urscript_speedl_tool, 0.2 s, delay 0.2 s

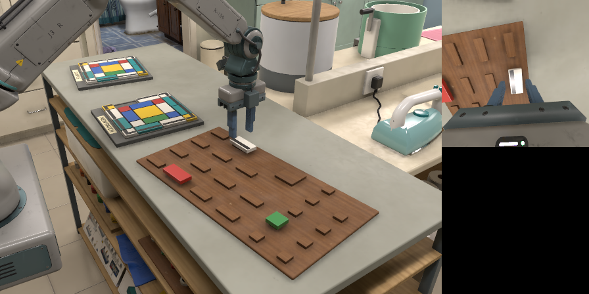R 49 502 941, 0 100 0, 80 0 61, 43. Base. Camera 561, 0 51 86, 100 0 0

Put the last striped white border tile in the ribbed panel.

speedl(in_tool([-0.003, 0.000, 0.002, 0.00, 0.00, 0.00]), a=5)
rq_move(154)
set_base([0.000, 0.000, 0.00])
